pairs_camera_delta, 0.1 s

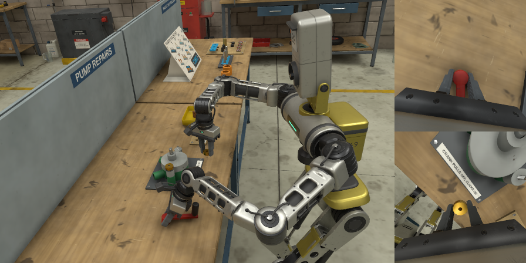R 40 81 1389, 8 85 51, -80 -25 55, 31. L -109 304 1182, -46 76 46, 5 -49 87, 31. Base. Camera 1725, -8 -85 -51

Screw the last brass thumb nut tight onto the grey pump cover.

R: position x=-16 y=-19 z=-5 rotation rx=-0.7 ry=-7.7 rz=-4.6 grip=-31 | L: position x=+0 y=+0 z=+0 rotation rx=+0.0 ry=+0.1 rz=-0.1 grip=-10 | base forward=+0 left=+0 turn_left=+0.0
